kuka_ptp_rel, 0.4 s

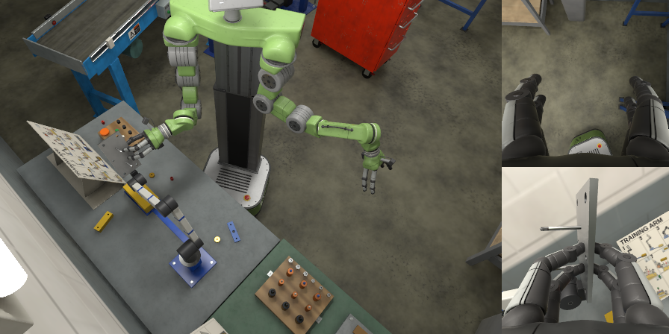R joints -18 -13 24 126 94 88 -54, 522 -273 392, 77 -63 -11, -61 -66 -43, 0, tips 19 -6 143, 18 11 147, -18 10 147, -18 -7 144. L joints 70 -8 81 48 36 -111 120, 268 720 261, 17 47 -87, 91 -42 -5, 126, tips 18 74 147, 18 -74 147, -18 -74 147, -18 74 147. Torso joints 749. Base. Camera 1090 337 1505, -50 -10 -86, -27 96 4

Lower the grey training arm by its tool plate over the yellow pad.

R: PTP_REL {A1 4.75, A2 -5.86, A3 -9.07, A4 1.23, A5 8.01, A6 -11.60, A7 28.57}
R: GRIP(0.0)
R: SET_index({index_x 0.0, index_y -1.0, index_z -2.0})
R: SET_ring({ring_x 0.0, ring_y -0.8, ring_z 1.1})
L: PTP_REL {A1 0.01, A2 0.13, A3 -0.10, A4 -0.09, A5 -0.01, A6 0.05, A7 -0.04}
